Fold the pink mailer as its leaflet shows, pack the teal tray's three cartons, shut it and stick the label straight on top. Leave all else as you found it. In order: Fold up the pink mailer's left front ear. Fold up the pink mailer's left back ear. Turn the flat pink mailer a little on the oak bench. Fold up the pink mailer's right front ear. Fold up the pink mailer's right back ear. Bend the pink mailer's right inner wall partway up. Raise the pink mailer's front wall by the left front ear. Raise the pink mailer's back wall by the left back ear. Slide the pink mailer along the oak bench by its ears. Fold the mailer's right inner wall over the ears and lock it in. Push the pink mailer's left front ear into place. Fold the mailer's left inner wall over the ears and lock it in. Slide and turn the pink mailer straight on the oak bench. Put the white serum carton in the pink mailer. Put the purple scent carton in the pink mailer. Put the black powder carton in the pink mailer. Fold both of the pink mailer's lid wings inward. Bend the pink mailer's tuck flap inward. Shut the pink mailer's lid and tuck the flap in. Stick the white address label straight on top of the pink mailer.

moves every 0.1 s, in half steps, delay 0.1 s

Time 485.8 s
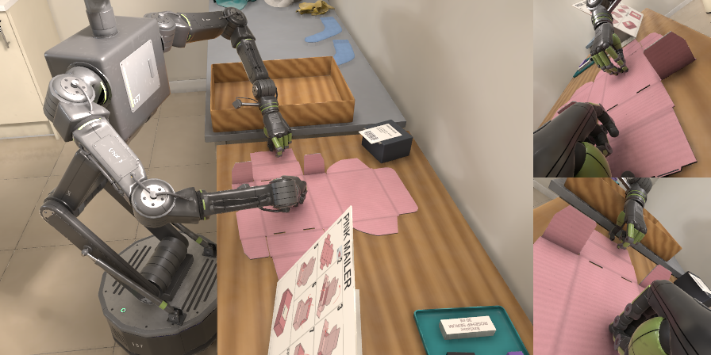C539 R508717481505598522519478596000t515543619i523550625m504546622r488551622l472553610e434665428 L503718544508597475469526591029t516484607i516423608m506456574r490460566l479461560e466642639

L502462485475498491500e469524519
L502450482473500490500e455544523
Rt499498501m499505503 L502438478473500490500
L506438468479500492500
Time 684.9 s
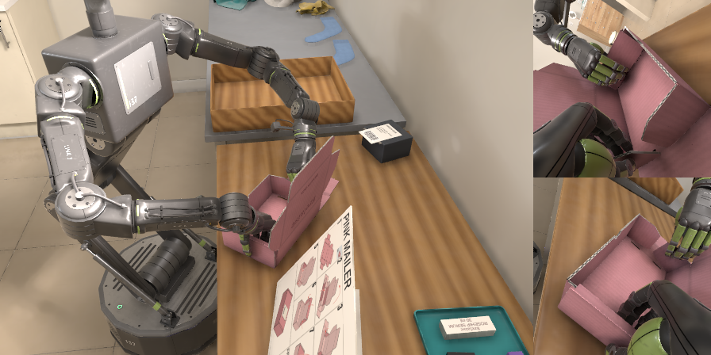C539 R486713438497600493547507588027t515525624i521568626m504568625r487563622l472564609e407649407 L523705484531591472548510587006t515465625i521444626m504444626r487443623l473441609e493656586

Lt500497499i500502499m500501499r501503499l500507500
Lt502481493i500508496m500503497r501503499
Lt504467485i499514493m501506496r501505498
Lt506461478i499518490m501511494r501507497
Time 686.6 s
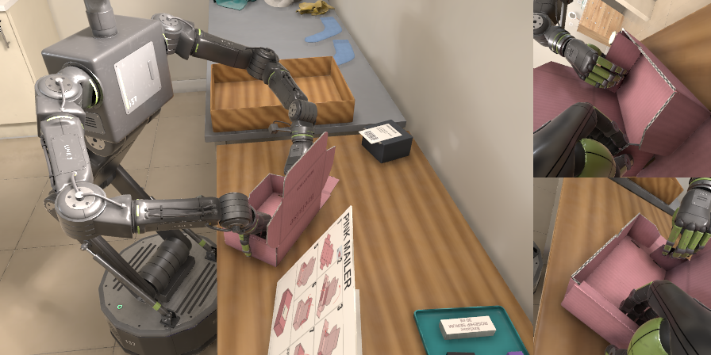C539 R486713439497600493547507588033t515524624i521572625m504571625r488571622l472573609e407649407 L521707484531591472548510587000t515459623i521448625m503448624r488447620l473449609e493657586

L498516503
Rm500499500
hold
Rt500505500i500499500m500495500r500494500l500495500 Lt504466481i498524486r500501500
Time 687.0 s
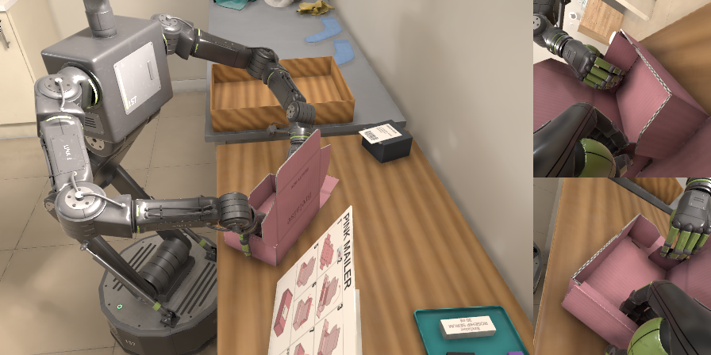C539 R486713439497600493547507588032t515524624i521571625m504570625r488571622l472573609e407649407 L520708484532590471548510587000t516459623i521447625m503448624r488447620l473449609e493657587

hold
Rt500505500m500500499r500494500l500495500
Rt500504500m500501499r500494500l500494500
Rt500504500r500499500l500494500
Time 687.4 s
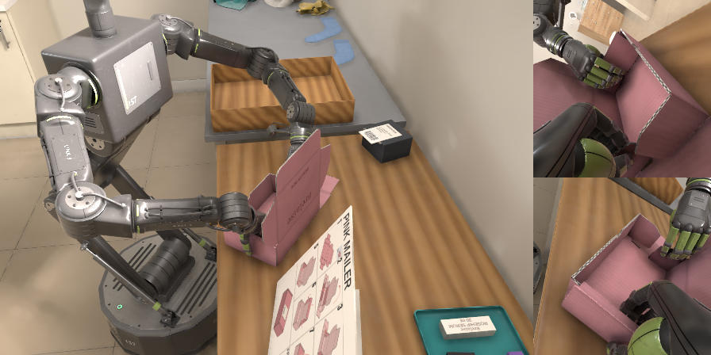C539 R486713439497600493547507588026t515529624i521570625m504569625r488565622l472567609e407649407 L521708484532590471548510587000t516459623i521448625m503448624r488447620l473449609e493657587

Rt500504500l500494500
Rt500502500l500494500
Rt501514495i500492498m500497499r500498499l500504500
Rt503528488i500483495m500492498r500496498
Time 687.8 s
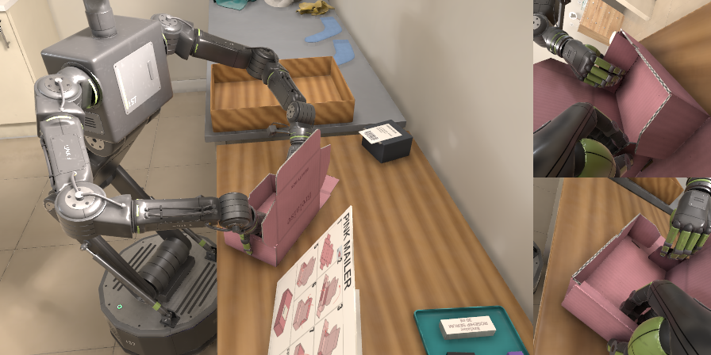C539 R486713439497600493547507588023t515532625i521570625m504569625r488566622l472560610e407649407 L521708484532590471548510587000t516459623i521448625m503448624r488447620l473449609e493657587

Rt505538480i500478492m500489496r500494498
Rt504534482i499481493r500494498
R505494508500498500500t504529485i499481494m500493498r500494498l500499500 Lt503467482i498525486m502508496r500502499
R507494511499494502500t503525487i499482494m501493498r500494498
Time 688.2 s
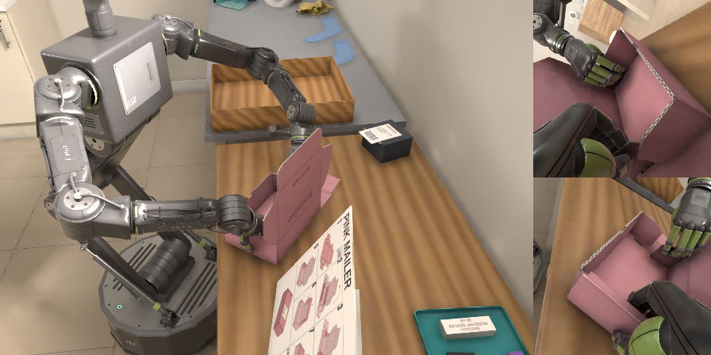C539 R485713437496600493547508588004t516544620i521563624m504563623r488561621l472566610e407649406 L521708484532590472548510587000t516459623i521447625m503449623r488448620l473449609e493657587

Ri499481493l500498500
Rt504528485m500493497r501496499l500497500
R503494507502500497500i500481493
R502494504
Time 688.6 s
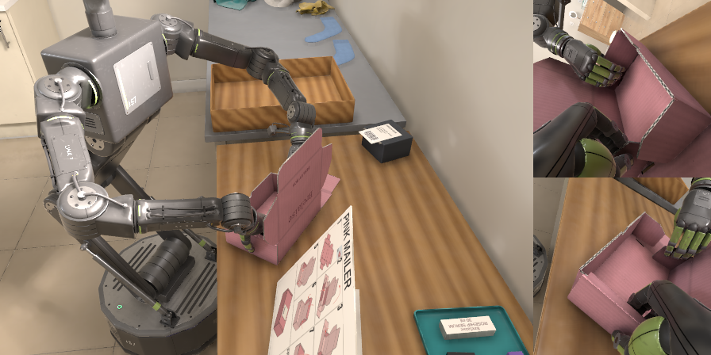C539 R485713438496600492545509589003t516542621i520561624m504561623r488559620l472563610e408649407 L521708484532590472548510587000t516459623i520447625m504448623r488449620l473449609e493657587

R501496503505500496500
R499496502i498481492r500496499 Li499526485m501507497r500502499
R497496501504500498500t503528485
R498496499504500498500
